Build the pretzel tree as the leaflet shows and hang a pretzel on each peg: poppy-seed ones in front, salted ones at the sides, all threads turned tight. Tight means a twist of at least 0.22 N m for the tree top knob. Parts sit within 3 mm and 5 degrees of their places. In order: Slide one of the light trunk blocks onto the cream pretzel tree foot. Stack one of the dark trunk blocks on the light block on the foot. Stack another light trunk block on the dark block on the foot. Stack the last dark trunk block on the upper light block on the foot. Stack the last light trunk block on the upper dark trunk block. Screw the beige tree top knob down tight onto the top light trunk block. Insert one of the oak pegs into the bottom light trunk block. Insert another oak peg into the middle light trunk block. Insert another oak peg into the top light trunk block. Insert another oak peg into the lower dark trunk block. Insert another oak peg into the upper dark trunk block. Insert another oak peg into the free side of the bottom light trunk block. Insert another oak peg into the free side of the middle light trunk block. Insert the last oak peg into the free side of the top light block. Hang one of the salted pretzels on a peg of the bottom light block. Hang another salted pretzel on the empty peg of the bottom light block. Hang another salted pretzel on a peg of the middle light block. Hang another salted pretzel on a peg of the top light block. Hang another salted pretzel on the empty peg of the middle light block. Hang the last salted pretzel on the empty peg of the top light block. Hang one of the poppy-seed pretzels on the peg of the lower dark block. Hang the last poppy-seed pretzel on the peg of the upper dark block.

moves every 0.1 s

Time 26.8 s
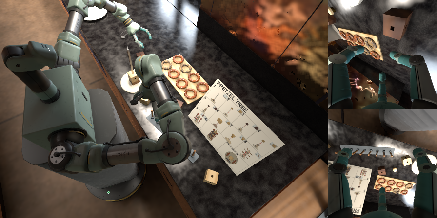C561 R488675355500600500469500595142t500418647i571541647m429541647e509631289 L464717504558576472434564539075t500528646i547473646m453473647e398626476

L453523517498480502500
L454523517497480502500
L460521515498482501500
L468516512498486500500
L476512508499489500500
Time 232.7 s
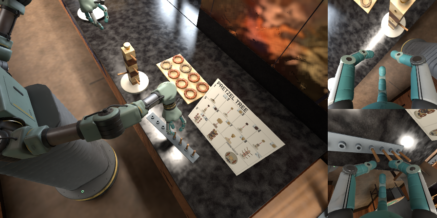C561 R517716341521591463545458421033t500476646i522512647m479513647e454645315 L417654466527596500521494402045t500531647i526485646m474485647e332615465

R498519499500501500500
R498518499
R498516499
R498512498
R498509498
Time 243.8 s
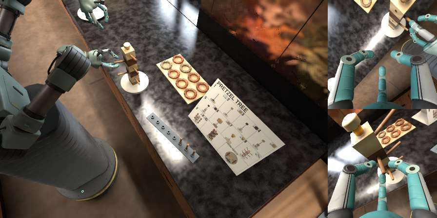C561 R434687429577553534482570431033t500475646i521512647m479513647e422619359 L417654466527596500521494402045t500531647i526485646m474485647e332614465

R496497496
R492495493
R488492490
R487489487501500501500
R489484481503501504500
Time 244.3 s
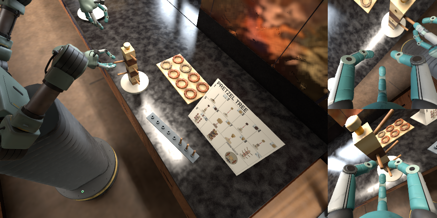C561 R430684426577554535482571432033t500475646i521512647m479513647e421616358 L417654466527596500521494402045t500531647i526485646m474485647e332614465

R494477476505502508500e512482475
R502471469507503513500e521478460
R509465465509504517500e530480446
R518459460511505522500
R524455457512507525500
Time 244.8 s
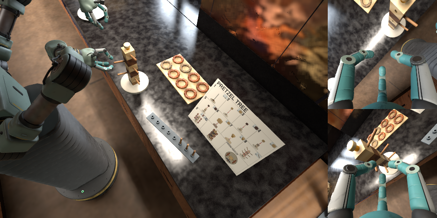C561 R433670412564567539460572443033t500475646i521512647m479513647e431607338 L417654466527596500521494402045t500531647i526485646m474485647e332614465

R528453455512508527500
R528453456511509527500
R528453457509510527500
R526455459508510526500
R523460463506509524500
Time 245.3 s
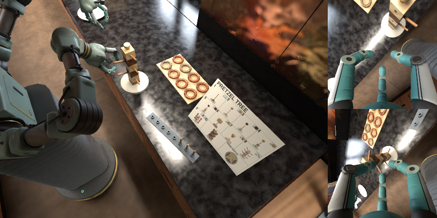C561 R445650392538582543425554462033t500475646i521512647m479513647e444610304 L417654466527596500521494402045t500531647i526485646m474485647e332615465

R520466469504508520500
R516474476503507516500
R511480482502505512500
R506488489501503507500
hold
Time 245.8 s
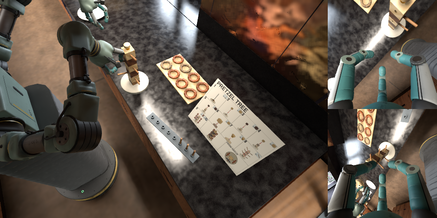C561 R451641383523587543413538470033t500475646i521512647m479513647e445612292 L417654466527596500521494402045t500531647i526485646m474485647e332615465

R499498498
hold
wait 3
R499499500
hold
hold
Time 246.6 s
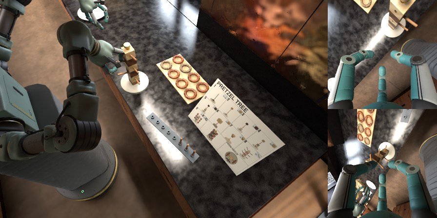C561 R451641384523587543413538470033t500475646i521512647m479513647e445611292 L417654466527596500521494402045t500531647i526485646m474485647e332615465

hold
hold
B503494497
B507484491
B512473484
B516462478
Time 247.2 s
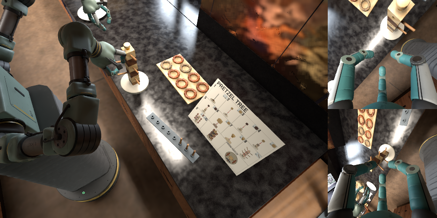C561 R455640379525587542412539472033t500475646i521512647m479513647e450612286 L423654462528596499519493402045t500531647i526485646m474485647e341615461

B520453473
B523445469
R499499497 B525440466
B526437464
B525438464
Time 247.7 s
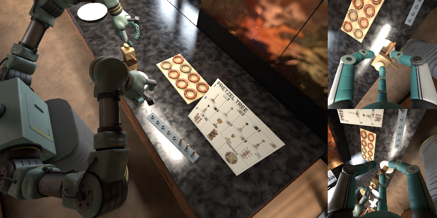C561 R487641344529587539409538482033t500475646i521512647m479513647e468612254 L464654430527596497508494400045t500531647i526485646m474485647e379614441

B524440465
B523444467
B521450471
B518458476
B514468482
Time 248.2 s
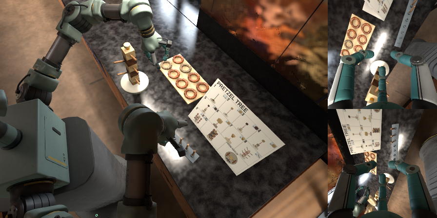C561 R511641308533587536408538493033t500475646i521512647m479513647e482611222 L498654396526596494497495400045t500531647i526485646m474485647e414614417

B509480488
hold
hold
hold
hold
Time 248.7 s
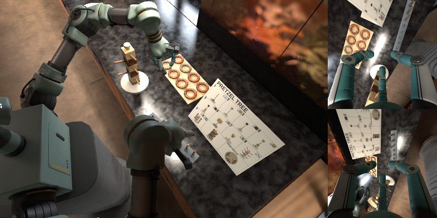C561 R513640304534587535408539494033t500475646i521512647m479513647e484611216 L502654392527596493495494400045t500531647i526485646m474485647e420615413

hold
hold
hold
hold
hold
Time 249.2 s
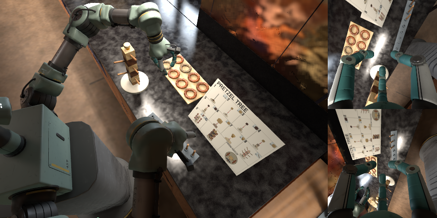C561 R515641302534587535408538495033t500475646i521512647m479513647e484611216 L504654390526596493495494400045t500531647i527485646m474485647e421615412

hold
hold
hold
B503500503
B510499510
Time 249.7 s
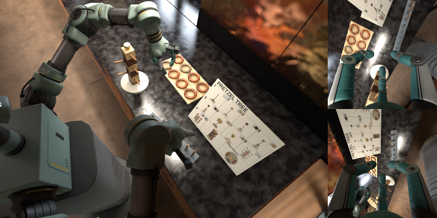C561 R514640303534587535408538494033t500475646i521512647m479513647e485611216 L503654391527596493495494400045t500531647i527485646m474485647e421615413

B521497522
B531497533
B539497541
B544497546
B547496548
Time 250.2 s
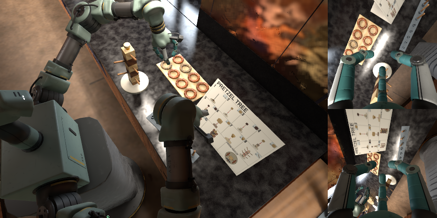C561 R528641323529587539409538483033t500475646i521512647m479513647e509612233 L507654409527596496507494400045t500531647i527485646m474485647e423615420

B545496547
B540497542
B532498535
B523498525
B511499513
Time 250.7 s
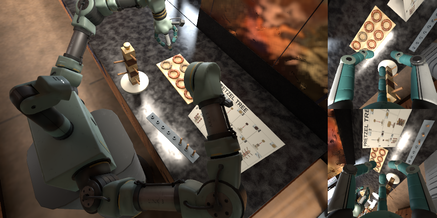C561 R540641348524587543412538471033t500475646i521512647m479513647e533611255 L507654430527596500521494402045t500531647i527485646m474485647e421614430

hold
hold
hold
hold
hold
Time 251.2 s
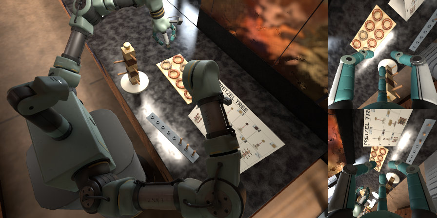C561 R539640348524587543413539470033t500475646i521512647m479513647e534611257 L505653430528596500521494402045t500531647i526485646m474485647e421615430

hold
hold
hold
hold
hold
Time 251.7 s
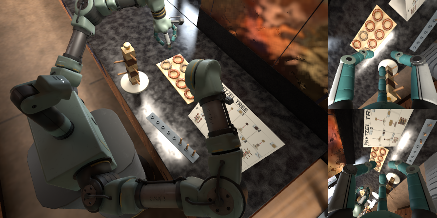C561 R540641349524587543413538470033t500475646i521512647m479513647e534611257 L506654431527596500521494402045t500531647i526485646m474485647e421615430

hold
L501504491499497500500t500495500i496502500m505503500
L503510482498494499500
L504517470497489499500t500495500m505503500
L505521462496486498500t500496500i496502500m503502500
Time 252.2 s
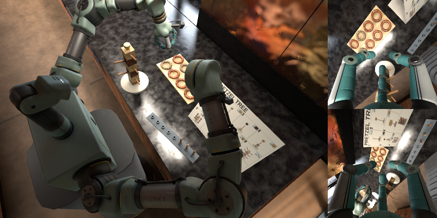C561 R540641349523587543412538470033t500475646i521512647m479513647e534611257 L507657425528596500528492404036t500526647i523486646m478487647e422616431

L507526452495483498500t500497499i497502499m504502498
L509530445494480497500t500491497i489506496m512507495
L510533440493478497500t500498499i498501499m503502499
L510534438492477497500t500495499i494504498m506504498
L510533437491478497500t500504502i504498503m494496503
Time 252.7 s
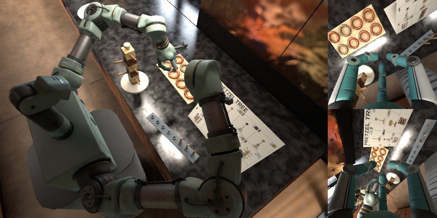C561 R540641348524587543413538470033t500475646i521512647m479513647e534611257 L512671401532595501555482419020t500519645i516490644m486492644e430622430

L510534436491478497500
L510533436491477497500i504498502
L509533436491477497500
L509533437491477497500m499500500
L509534438491478497500
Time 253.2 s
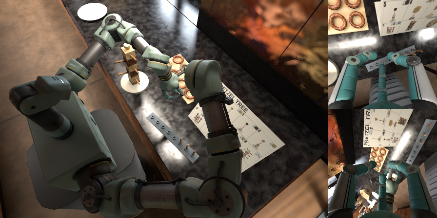C561 R540641348524587543412538470033t500475646i521512647m479513647e534611257 L518687372536593500578470446029t500523647i520489647m480488647e448631423

L509534440491478497500
L509534442491478497500
L508534444491479497500
L508534448491480497500
L506532455492483497500
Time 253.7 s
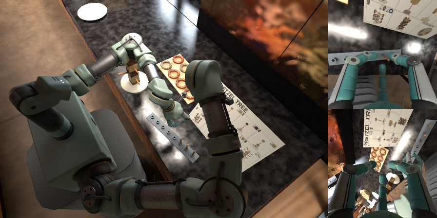C561 R540641348523587543412538470033t500475646i521512647m479513647e534611257 L523704346540592500590461479029t500523647i520489647m480489647e467644407

L505528462493485498500
L503522471494489498500
L502515478496491499500
L500508488498495499500
L499503494
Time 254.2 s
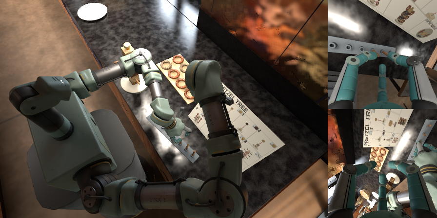C561 R540641348523587543412538470033t500475646i521512647m479513647e534611257 L525714332542591500591458499029t500523647i520489647m480489647e475653397

hold
hold
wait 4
L498498501
L498498502
hold
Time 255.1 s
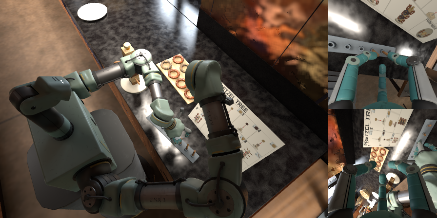C561 R540641348523587543412538470033t500475646i521512647m479513647e534611257 L525714332542591500591458499029t500523647i520489647m480489647e475653397

hold
hold
L499505501
L499511501499500499500
L498518501
L498519501
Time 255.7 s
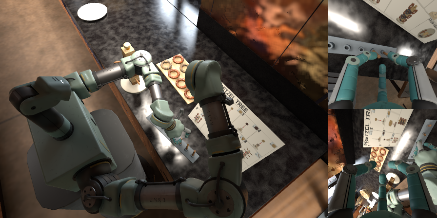C561 R540641348523587543412538470033t500475646i521512647m479513647e534611257 L525718333542591499591458499029t500523647i520489647m480489647e475656398

L498519500
L498516500
L498513500
L499509500
L499505500
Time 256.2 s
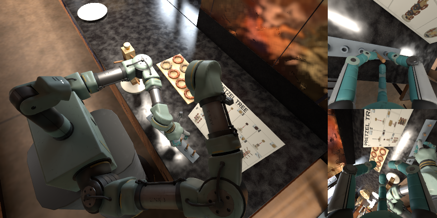C561 R540641348523587543412538470033t500475646i521512647m479513647e534611257 L525725333543590499590457499029t500523647i520489647m480489647e475662397

hold
hold
hold
Lt500496500i496502500m504502500
Lt500489500i490506500m510506500
Lt500492497i490505496m510505496
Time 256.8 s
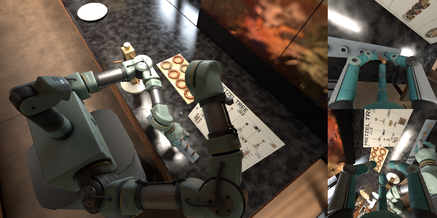C561 R540641348523587543412538470033t500475646i521512647m479513647e534611257 L525726332543590499590457499021t500518647i516491647m484491647e475662397

Lt500498500i498501500m502501500
Lt500498499i497502498m503502498
Lt500487494i484509491m516509491
Lt500476486i472516478m528517478
Lt500474483i469518473m531518473
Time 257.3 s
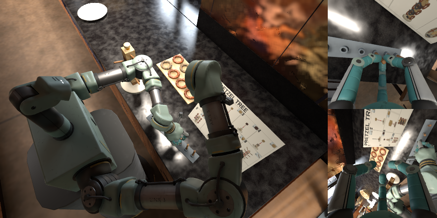C561 R540641348523587543412538470033t500475646i521512647m479513647e534611257 L525726332543591499591457499004t500511645i509495644m491495644e475662397

Lt500476484i471516475m529516475
Li472516476m528515476
Lt500477485i473515478m527515478
Lt500478485
Lt500478486i474514479m526514479
Lt500479486
L499498501i475514480
L498495501m526514480
L499492501
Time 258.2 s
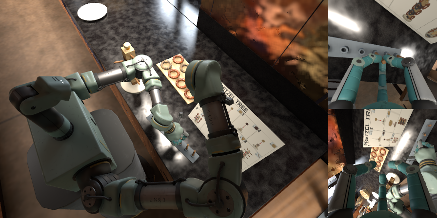C561 R540641348523587543412538470033t500475646i521512647m479513647e534611257 L525726333542591499591458499004t500511645i508496644m492496644e475662397

L498488500
L499485500
L499481500
L499478501
L496476502499499499500
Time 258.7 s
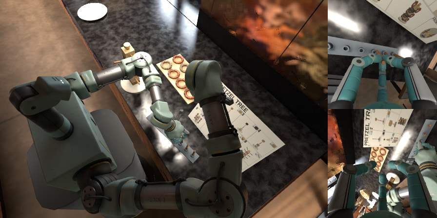C561 R540641348523587543412538470033t500475646i521512647m479513647e534611257 L525719333543590499590457499004t500510644i508495644m492495644e475657398

L494473504
L489469509497498498500
L485463515496496496500m526514479
L478456523494494494500
L472451529492493493500
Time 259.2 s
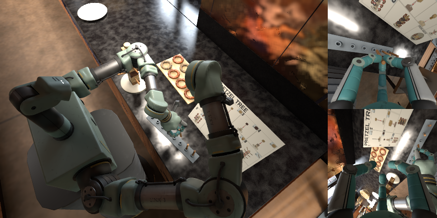C561 R540641348523587543412538470033t500475646i521512647m479513647e534611257 L521704337547588497588453506004t500510644i508495644m492495644e470649405

L467446535490493492500
L464443539488492492500
L462442541487492491500
L461443542487492492500
L460448545487493492500i474514479m527515478
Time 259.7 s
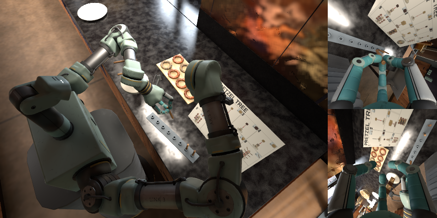C561 R540641348523587543412538470033t500475646i521512647m479513647e534611257 L505679355560579488579445526003t500510644i508495644m492495644e447642427

L459453548487494493500
L457462552487495494500
L455469555488495495500
L454477559489496496500
L452483562490496497500
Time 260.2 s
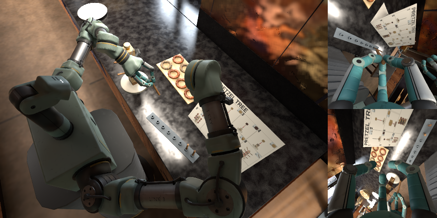C561 R540641349523587543413538470033t500475646i521512647m479513647e534611257 L485662379568570479571444543003t500510644i508495644m492495644e407647443

L452487563490497497500
L452488564490497497500
L452488564490497497500
L452488564490497497500
L452488563490498497500
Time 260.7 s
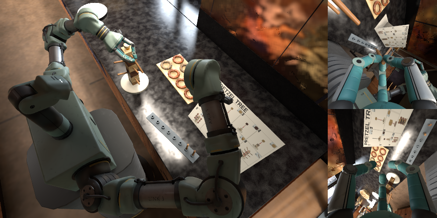C561 R540641349524587543413538470033t500475646i521512647m479513647e534612257 L463656408573562472565448555003t500510644i508495644m492495644e360653437

L452488563490498497500
L452488563490498498500
L452488563490499498500e476496485
L453489563489499498500
L454490562489499498500
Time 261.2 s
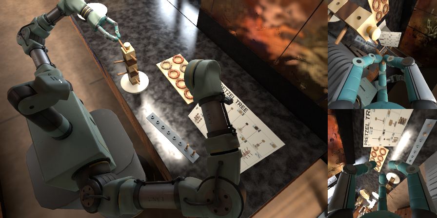C561 R540641349524587543413538470033t500475646i521512647m479513647e535612257 L441651438577553464561456565003t500510644i508495644m492495644e341649426

L458496557490499499500
L463503551490500499500
L472514542490500500500
L482526533490501500500
L493542522491501501500
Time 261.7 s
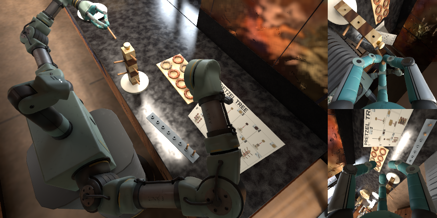C561 R540641349524587543413538470033t500475646i521512647m479513647e535612257 L425654461578545457560466573003t500510644i508495644m492495644e345650428

L502553513491501500500
L508562506492500500500
L512567502492500500500m528514477
L513570500492500501500
L514571499491501501500
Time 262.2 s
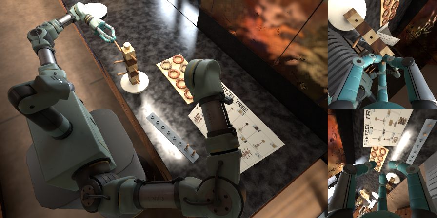C561 R540641349524587543413538470033t500475646i521512647m479513647e535612257 L428682465578538450560476576003t500510644i508495644m492495644e350655432

L514570499492501501500
L514568499492501500500
L512562499493501500500
L510554499493501501500
L508543498495500501500e532529508
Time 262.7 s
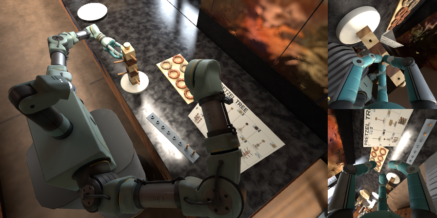C561 R540641349524587543413538470033t500475646i521512647m479513647e535612257 L434713466577531444562487577003t500510644i508495644m492495644e363669437

L506532498497500501500
L504517498
hold
L500499498500500500500
hold
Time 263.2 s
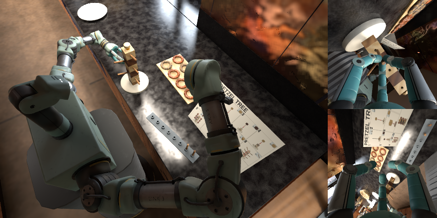C561 R540641349524587543413538470033t500475646i521512647m479513647e535612257 L435722466577530443562489578003t500510644i508495644m492495644e369675438

L500498498
hold
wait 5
L500498496
hold
hold
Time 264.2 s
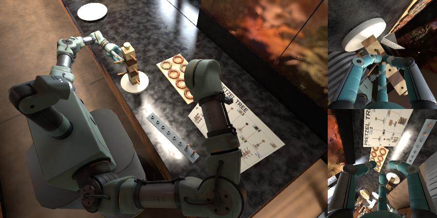C561 R540641349524587543413538470033t500475646i521512647m479513647e535612257 L436722465577530443562489578003t500510644i508495644m492495644e369674438

hold
L500498497
L501498497499501500500
L502499496499502501500
L503500495499504501500t500480487i473513479m528515476
L504500494499504501500
L505500494499504500500
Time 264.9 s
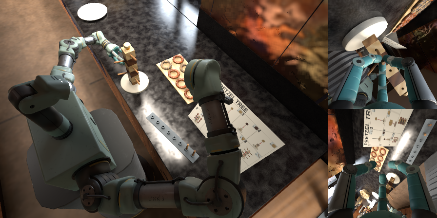C561 R540641349524587543413538470033t500475646i521512647m479513647e535612257 L437722464574530440565491575003t500510644i508495644m492495644e372676438

L504500493499503500500
L503501493499503500500
L503501492
L503500492
L503500492
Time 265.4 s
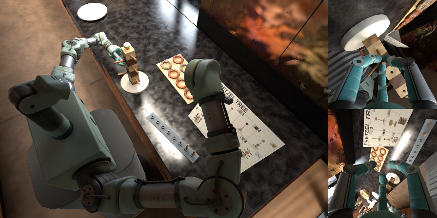C561 R540641349524587543413538470033t500475646i521512647m479513647e535612257 L439723462572529436568492573003t500510644i508495644m492495644e373677439

L502500493
L503500493
L503500493
L503500493
L502500494
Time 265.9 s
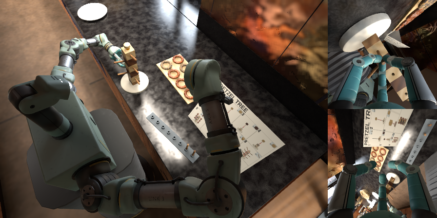C561 R540641349524587543413538470033t500475646i521512647m479513647e535612257 L440724459572529437568492573003t500510644i508495644m492495644e372676438

L502500494
hold
L501499496
L501499496
L501499495
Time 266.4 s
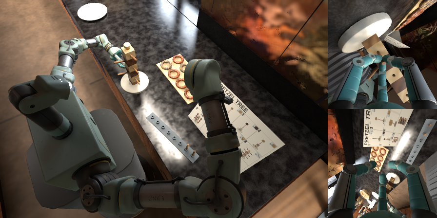C561 R540641349524587543413538470033t500475646i521512647m479513647e535612257 L440725459572529437568492573003t500510644i508495644m492495644e371676438

L500498498
hold
hold
hold
hold
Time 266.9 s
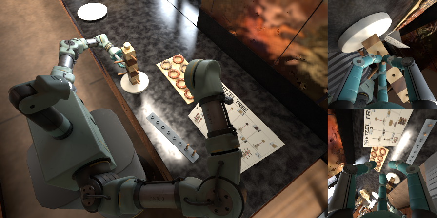C561 R540641349524587543412538470033t500475646i521512647m479513647e535612257 L441724459572529437568492573003t500510644i508495644m492495644e371676438

hold
Lt500511499i505497498m497498498
Lt500510497i508496499m492496499
Lt500510497i508495499m492495499
Lt500510500i508495499m492495499
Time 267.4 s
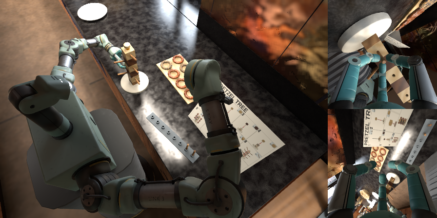C561 R540641349524587543413538470033t500475646i521512647m479513647e535612257 L441724459572529437568492573018t500519641i514492642m486492642e371676438

Lt500506503i509494502m490494502
Lt500502505i506496504m493496504
Li503498504m497498504
Lt500499502
Lt500500501i499501501
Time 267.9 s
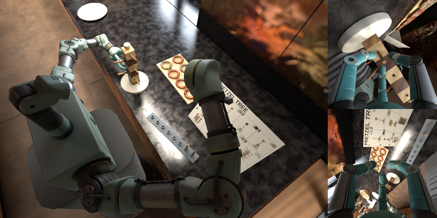C561 R540641349524587543413538470033t500475646i521512647m479513647e535612257 L441725459572529437568492573034t500524646i522487646m478488646e371676438

hold
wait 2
R502490493503499498500 L497496502
R505481488507498495500 L495494506
R509469482511497492500 L494491510
R511464479513497490500 L495487511500500501500
